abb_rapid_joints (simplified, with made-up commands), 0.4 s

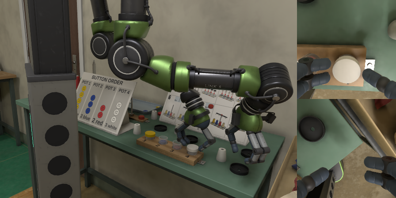R joints 39 -9 99 34 -107 66, 341 -365 94, -1 -5 -100, -17 -98 5, 49, tips 0 -34 130, 12 33 132, -12 33 132. L joints -57 5 74 11 -43 162, 319 -174 39, -2 4 -100, 35 -94 -5, 44, tips 0 31 130, 12 -30 130, -12 -30 131. Torso joints 845. Base. Camera -186 -779 429, 45 85 -27, 89 -46 3
T_ROB_R: MoveAbsJ [39.0,-8.9,98.7,33.5,-107.1,65.8], v10, fine, tool0;
T_ROB_R: g_MoveTo 49.0;
T_ROB_R: Set_thumb [0.0,-33.5,130.0];
T_ROB_R: Set_index [11.5,32.6,131.6];
T_ROB_R: Set_middle [-11.5,32.7,131.6];
T_ROB_L: MoveAbsJ [-57.3,5.1,74.1,10.8,-43.0,162.1], v10, fine, tool0;
T_ROB_L: g_MoveTo 43.6;
T_ROB_L: Set_thumb [0.0,30.9,129.7];
T_ROB_L: Set_index [11.5,-29.5,130.5];
T_ROB_L: Set_middle [-11.5,-30.0,131.0];
Set_torso [845.0];
Set_base [0.0,0.0,0.0];

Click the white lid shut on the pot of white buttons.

T_ROB_R: g_MoveTo 49.7;
T_ROB_R: Set_thumb [0.0,-34.0,130.1];
T_ROB_R: Set_index [11.5,32.8,131.7];
T_ROB_R: Set_middle [-11.5,32.9,131.6];
T_ROB_L: MoveAbsJ [-57.4,4.3,77.3,10.3,-45.3,162.9], v40, fine, tool0;
T_ROB_L: g_MoveTo 30.3;
T_ROB_L: Set_thumb [0.0,22.6,128.3];
T_ROB_L: Set_index [11.5,-22.1,130.1];
T_ROB_L: Set_middle [-11.5,-21.7,129.6];
Set_base [0.1,0.0,0.0];
